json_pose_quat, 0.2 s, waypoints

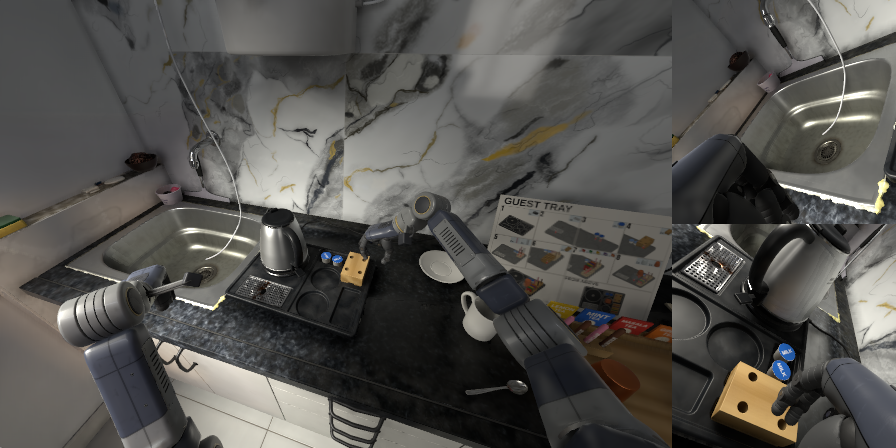R 637 -100 955, -1 1 -100, 45 89 0, 39, tips 15 18 125, 24 72 126, 6 72 126, -10 40 66, -21 39 60. L 443 395 1006, 21 13 -97, -83 -50 -25, 0, tips 21 -44 80, 17 -48 125, 6 -44 74, -10 -40 66, -22 -39 60. Base. Camera 121 4 1472, 79 2 -61, 3 -100 0
{"right": {"position": [0.637, -0.100, 0.955], "rotation": [0.005, -0.233, -0.972, -0.002], "gripper": 0.039, "thumb": [0.015, 0.018, 0.125], "index": [0.024, 0.072, 0.126], "middle": [0.006, 0.072, 0.126], "ring": [-0.010, 0.040, 0.066], "little": [-0.021, 0.039, 0.060]}, "left": {"position": [0.443, 0.395, 1.006], "rotation": [0.108, -0.865, 0.486, -0.062], "gripper": 0.000, "thumb": [0.021, -0.044, 0.080], "index": [0.017, -0.048, 0.125], "middle": [0.006, -0.044, 0.074], "ring": [-0.010, -0.040, 0.066], "little": [-0.022, -0.039, 0.060]}, "base": [0.000, 0.000, 0.000]}

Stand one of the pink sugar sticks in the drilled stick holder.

{"right": {"position": [0.600, -0.191, 0.965], "rotation": [0.003, -0.373, -0.928, -0.003], "gripper": 0.027, "thumb": [0.015, 0.028, 0.123], "index": [0.024, 0.067, 0.125], "middle": [0.006, 0.068, 0.125], "little": [-0.021, 0.039, 0.059]}, "left": {"rotation": [0.110, -0.865, 0.485, -0.063], "ring": [-0.010, -0.040, 0.067]}, "base": [0.000, 0.000, 0.001]}
